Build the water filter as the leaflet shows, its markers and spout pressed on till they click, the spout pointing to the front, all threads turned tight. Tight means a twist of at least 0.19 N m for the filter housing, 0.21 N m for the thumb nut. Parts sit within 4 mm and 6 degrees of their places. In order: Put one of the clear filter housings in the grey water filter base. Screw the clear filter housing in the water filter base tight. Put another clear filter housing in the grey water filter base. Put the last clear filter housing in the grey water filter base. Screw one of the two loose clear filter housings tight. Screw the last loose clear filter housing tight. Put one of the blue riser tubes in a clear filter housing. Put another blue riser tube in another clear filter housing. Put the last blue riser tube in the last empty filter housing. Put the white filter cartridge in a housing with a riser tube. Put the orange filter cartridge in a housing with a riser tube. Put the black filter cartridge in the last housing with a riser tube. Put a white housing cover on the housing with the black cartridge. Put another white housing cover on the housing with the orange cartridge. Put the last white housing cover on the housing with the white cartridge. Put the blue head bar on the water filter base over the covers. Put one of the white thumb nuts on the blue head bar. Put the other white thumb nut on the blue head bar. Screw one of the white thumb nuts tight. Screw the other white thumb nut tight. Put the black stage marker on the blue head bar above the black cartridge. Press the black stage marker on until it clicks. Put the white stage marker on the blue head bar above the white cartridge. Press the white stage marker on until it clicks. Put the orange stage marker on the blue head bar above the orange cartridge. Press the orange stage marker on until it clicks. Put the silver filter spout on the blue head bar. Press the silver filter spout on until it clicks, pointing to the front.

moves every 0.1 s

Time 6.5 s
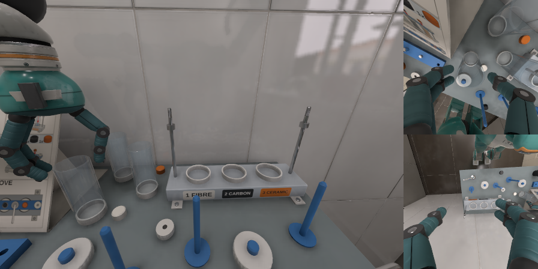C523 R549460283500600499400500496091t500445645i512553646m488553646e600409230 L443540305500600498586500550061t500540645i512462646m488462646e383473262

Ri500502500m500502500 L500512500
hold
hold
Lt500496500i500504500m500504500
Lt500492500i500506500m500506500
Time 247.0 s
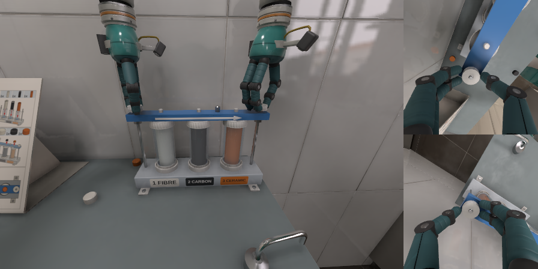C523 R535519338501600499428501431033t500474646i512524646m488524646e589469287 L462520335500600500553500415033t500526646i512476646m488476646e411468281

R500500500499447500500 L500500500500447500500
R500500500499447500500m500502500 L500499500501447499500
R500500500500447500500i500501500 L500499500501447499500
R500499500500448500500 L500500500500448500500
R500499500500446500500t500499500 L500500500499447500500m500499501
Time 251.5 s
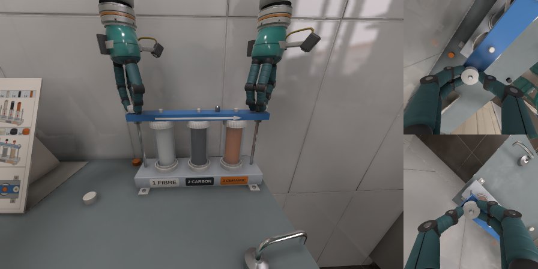C523 R535520338502600499432500427021t500480645i512518646m488519646e589469287 L462520335500600500557500418021t500520645i512482646m488482646e411468281

R499499500500528500500 L500498501500526500500
R499499500500527500500 L500498501500526500500
R499499500500527500500 L500498501500527500500
R499499500500522500500 L500498501501521499500
R499499500500515500500 L500498501501514499500
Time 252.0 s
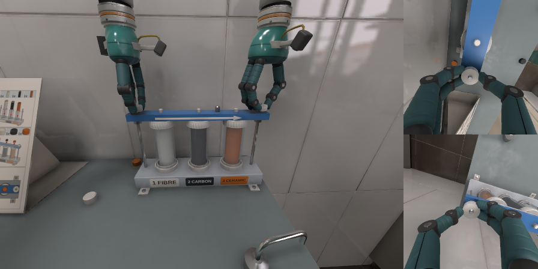C523 R535520338502600499407501463021t500480645i512517646m488519646e588469287 L462520335500600500517500401021t500520645i512482646m488482646e411468281

R500500500500498500500 L500500500500498500500
hold
hold
hold
hold
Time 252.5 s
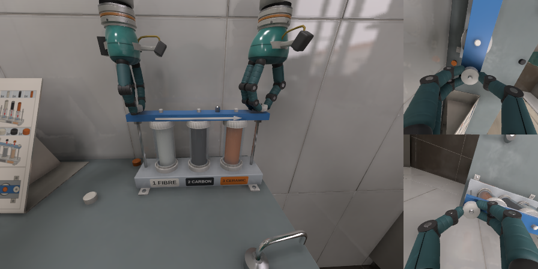C523 R535520338502600499409501459021t500480645i512518646m488519646e589469287 L462520335500600500520500402021t500520645i512482646m488482646e411468281

R500500500500508500500
R500500500500516500500t500534482i500475489m500472487
R500500500500519500500t500536479i500474487m500470485
R499500500500518500500i500473487
R499500500500511499500t500536479
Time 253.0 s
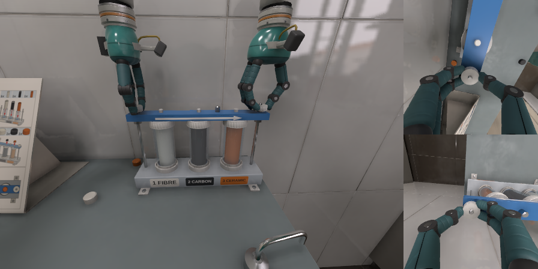C523 R535520338501600498402501483021t500480645i512517645m488519646e589469287 L462520335500600500520500402021t500520645i512482646m488482646e411468281

hold
R500499500500502500500
hold
L500500500500502500500
L500500501500512500500
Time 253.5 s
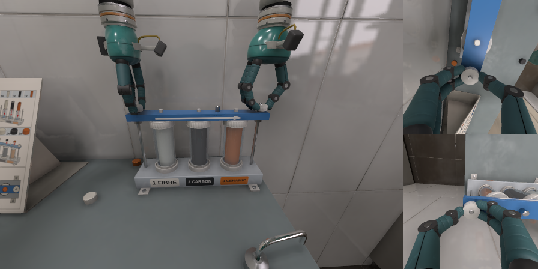C523 R535520338502600498401501483021t500480645i512517645m488519646e589469287 L462520335500600500517500401021t500520645i512482646m488482646e411468281

L499499502499522500500
L500499502499526500500
L500500501500527500500
L500500501501528500500
L500499501501528500500
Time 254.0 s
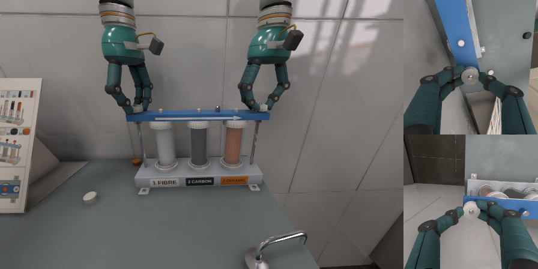C523 R535520338502600498401501483021t500480645i512517645m488519646e589469287 L462520335500600500469500405021t500520645i512482646m488482646e411468281

L500499501500529500500
L500500501500527500500t500480492i500515494m500514495
L500500501500517500500t500493498i500505499m500505499
R500500500500500500500 L500500500500498500500t500501500i500499500m500499500
Lt500502500i500498500m500498500
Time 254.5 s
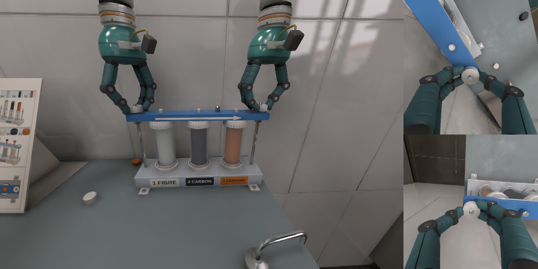C523 R535520338501600498402501482021t500480645i512517645m488519646e589469287 L462520335500600500449500414024t500522645i512480647m488481646e411468281

Lt500503500i500497500m500497500
Lt500503500i500496500m500496500
Lt500503500m500496500
Lt500501500
Li500498500
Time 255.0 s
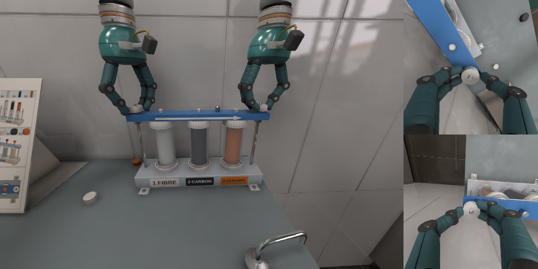C523 R535520338501600498402501482021t500480645i512517645m488519646e589469287 L462520335500600500449500414032t500526645i512477646m488476646e411468281

Li500498500
L500500501500498500500
L500500501500484500500i500498500
L500500500500466500500t500498500i500501500m500502500
L500500500500457500500t500490500i500510500m500510500
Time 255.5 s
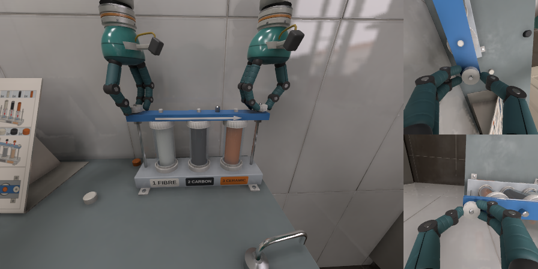C523 R535520338501600498402501482021t500480645i512517645m488519646e589469287 L462520335500600499480499402031t500525645i512476646m488477646e411469281

L500500500500455500500t500493498i500505499m500505499
L500500500500454500500t500481492i500514495m500514495
Rm500469484 L500500500500455500500t500469482i500521490m500525488
L500500501500469500500t500464479i500525488m500529487
Lm500525489
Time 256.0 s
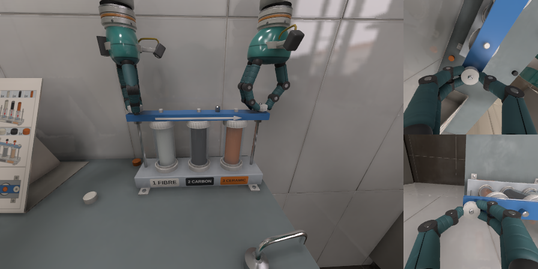C523 R535520338501600498402501482021t500480645i512517645m488519646e589469287 L462521335500600499546499411021t500520644i512482645m488482645e411469281

L500499501501503500500t500464480i500528488m500526489
L500499501501513500500
L500499502500518500500
L500499502500519500500
L500499501500519500500
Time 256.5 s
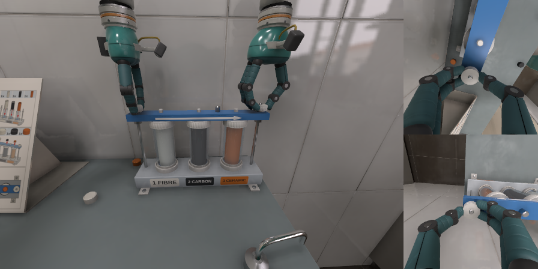C523 R535520338501600498402501482021t500480645i512517645m488519646e589469287 L462521335500600500523500403020t500520644i512482645m488483645e411469281

L500499501500519500500
L500499501500514500500
hold
hold
L500499501500507500500
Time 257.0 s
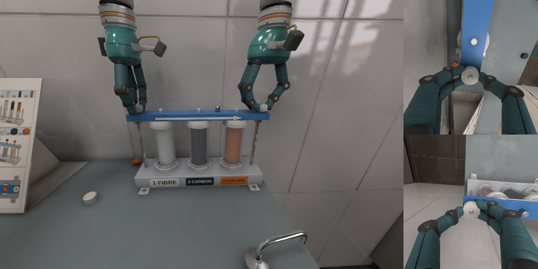C523 R535520338501600498402501482021t500480645i512517645m488519646e589469287 L462521335500600500509500400020t500520644i512481645m488483645e411469281

L500499501500512500500
L500499501500514500500
L500499501500513500500
L501499501500509500500
hold
